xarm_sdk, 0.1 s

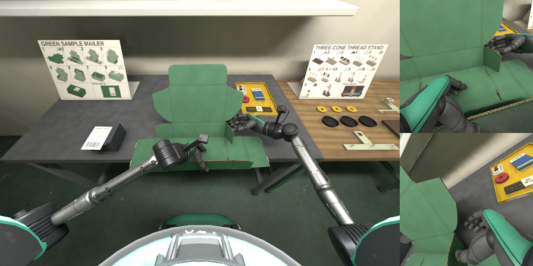R 519 -148 842, -3 95 -31, 97 -5 -22, 55, tips 15 12 125, 21 81 125, 4 81 125, -12 81 121, -27 84 109. L 363 -19 815, -14 -53 -84, -97 -10 23, 85, tips 15 1 124, 21 -96 127, 4 -101 125, -10 -90 120, -28 -97 106. Base. Head 0 47. Camera 123 0 1305, 60 0 -80, 0 -100 0
right.set_servo_cartesian([519.4, -148.2, 841.7, -144.5, -67.5, 53.9])
right.set_gripper_position(484)
right.move_thumb(14.5, 11.5, 124.9)
right.move_index(20.9, 81.1, 125.3)
right.move_middle(4.2, 81.3, 125.1)
right.move_ring(-12.4, 81.4, 121.3)
right.move_little(-27.4, 83.8, 109.2)
left.set_servo_cartesian([363.0, -19.0, 814.9, 164.9, -30.1, -76.6])
left.set_gripper_position(753)
left.move_thumb(14.9, 1.5, 124.2)
left.move_index(20.8, -96.4, 126.9)
left.move_middle(4.2, -100.7, 125.0)
left.move_ring(-9.6, -90.4, 120.4)
left.move_little(-28.0, -96.7, 106.3)
base.move(0.0, 0.0, 0.0)
head.move(0.0, 46.9)

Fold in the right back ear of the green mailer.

right.set_servo_cartesian([516.4, -120.1, 841.5, -141.8, -67.5, 51.2])
right.set_gripper_position(403)
right.move_thumb(15.2, 15.9, 124.8)
right.move_index(20.9, 76.1, 125.3)
right.move_middle(4.2, 76.3, 125.1)
right.move_ring(-12.4, 76.4, 121.3)
right.move_little(-27.4, 78.8, 109.2)
left.set_servo_cartesian([360.8, -20.4, 805.7, 162.7, -30.2, -75.7])
left.set_gripper_position(750)
left.move_thumb(14.8, 0.5, 124.4)
left.move_index(21.0, -100.0, 125.3)
left.move_ring(-12.6, -95.9, 121.5)
left.move_little(-27.9, -95.8, 106.2)
base.move(0.0, 0.1, 0.0)
head.move(0.0, 46.8)
